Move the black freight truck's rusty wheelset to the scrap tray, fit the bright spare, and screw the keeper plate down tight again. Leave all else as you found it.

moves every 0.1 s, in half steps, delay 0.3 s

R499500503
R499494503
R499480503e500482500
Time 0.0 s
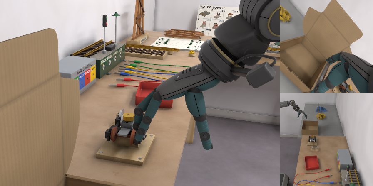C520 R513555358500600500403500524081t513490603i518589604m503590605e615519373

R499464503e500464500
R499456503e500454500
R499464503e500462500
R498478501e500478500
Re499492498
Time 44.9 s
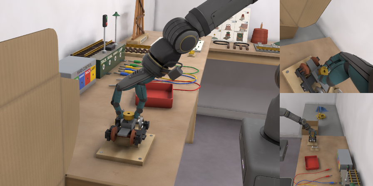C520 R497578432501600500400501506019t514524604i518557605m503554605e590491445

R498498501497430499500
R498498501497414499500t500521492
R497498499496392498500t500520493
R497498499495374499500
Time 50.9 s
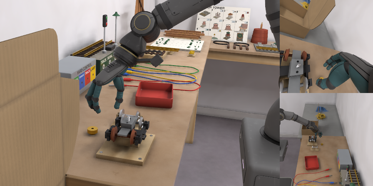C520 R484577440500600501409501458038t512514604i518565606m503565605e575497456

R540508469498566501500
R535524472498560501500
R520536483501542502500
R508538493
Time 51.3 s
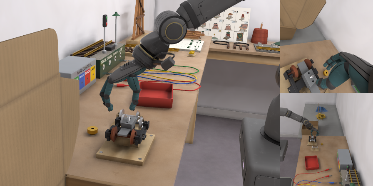C520 R492574434501600500400501502038t512514604i518565606m503565605e587492446

R503532501
R499522503
hold
hold
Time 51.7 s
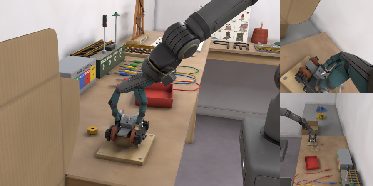C520 R496579431500600500403500524038t512514604i518565606m503565605e587492443

hold
Rt500501500i500499500
Rt500505500i500494500m501495500
hold
Rt500505500i500494500
Rt500504500i500494500m500495500
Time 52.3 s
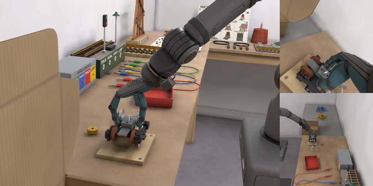C520 R496582431500600500403500525038t512514604i518564606m503565605e586492443

Rt500504500i500494500m500495500
R501500502500498500500i500494499
Rt500499500i500499499m500495500
Rt500504499i500494498m500499499
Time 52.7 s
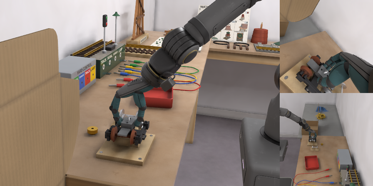C520 R496582431500600500403500525027t513519604i518558606m504559605e586492443

Rt501513497i499489497m500496499
R501498502t502522493i499483495m500494497
R500490500t502523492i499482494m500493497
R500478500t502523492i499482494m500492497
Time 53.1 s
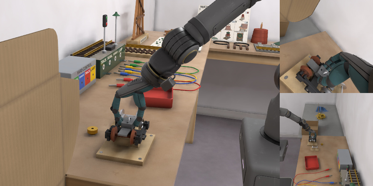C520 R496582431500600500403500524024t513520604i518556605m504556606e586492443

R501458502
R497442502498498501500
R481442504498492501500i500481493
R461456505499482498500
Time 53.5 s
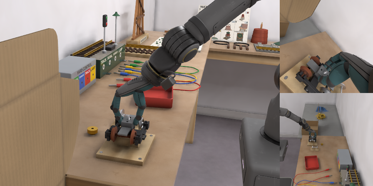C520 R496581431500600501403500524020t513522604i517555606m504555605e587492443

R428484508499466498500
R402510512500450500500
R385536515500438500500
R384556516501430502500
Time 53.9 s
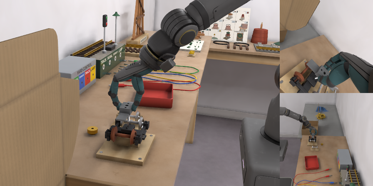C520 R493572431500600500402500520020t513522604i516555606m503555605e589491444

R390574515499430503500
R403584514498432504500
R430586512497446502500
R456582508497460502500
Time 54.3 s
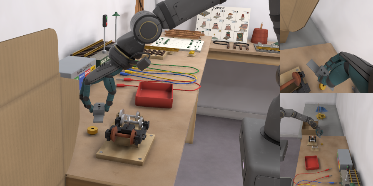C520 R476576433502600501401502486020t513522604i516555606m503555605e572497448

R480562505499476503500
R492540502
R498522501
R500512500
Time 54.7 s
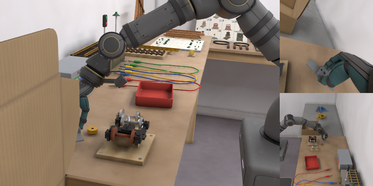C520 R462590435501600500412501453020t513522604i516554606m503555605e555512460

hold
hold
hold
hold
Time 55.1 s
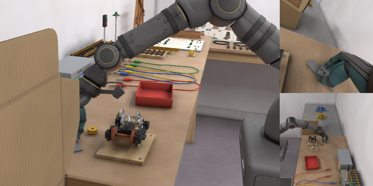C520 R461596435500600500414500449020t513522604i516554606m503555605e552516462

hold
R500502500t501523492i501482494
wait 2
Rt501512497i499491497m500496499
Rt501500500i499500500m500499500
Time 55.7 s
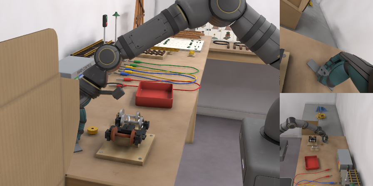C520 R461596435500600500414500449020t512522604i517554606m503555605e552516463

Rt501499500i499502500m500501500
R501502502499498498500t501499500i499502500m500502500
Rt501499500i499503500m500503500
R501496502t501498500i499503500m500503500
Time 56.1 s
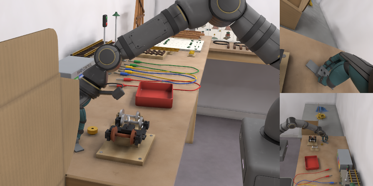C520 R461596435499600500414500449022t511520604i519554606m504556605e552516462

R501482502t501495500i499507500m500505500
R503466501500498500500t500497500e512482488
R516442495503484498500t500498500i500504499e518476491
R531426486506468494500
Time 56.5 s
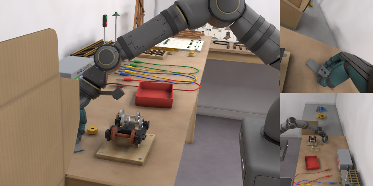C520 R461597435500600500414500448027t512519604i518558606m503558605e552517463

R560424475510450489500
R584434465512436486500
R603450459515426486500
R611464456516424488500
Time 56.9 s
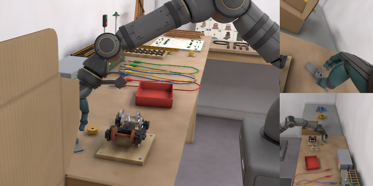C520 R463588434501600501419502442034t513516604i517563605m503562605e555513462

R608478458514432489500
R597490463514444492500
R571502474510462494500
R548508483507476496500
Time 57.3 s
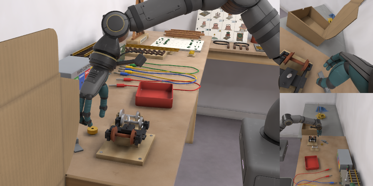C520 R479579428506599512449513415034t513516604i517563605m503562605e561507462

hold
R510504497
hold
hold
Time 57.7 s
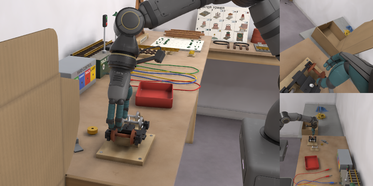C520 R493578422505598520474521406034t513516604i517563605m503562605e566503460

hold
R501502502t500503500i500498500m500497500
R501504502t500506500i500493500m500495500
R501506502i500496500
R500510500i501496500m500495500
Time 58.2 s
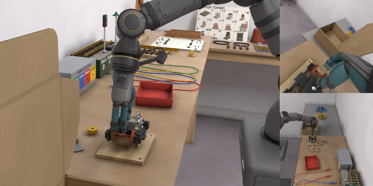C520 R494579422505598520476521405034t513516604i517563605m503562605e566503460

R500512500t500504500i501496500m500496500
R501516502
R499518503t500499500i500501500m500499500
R499520503t501510498i499494499m500496499
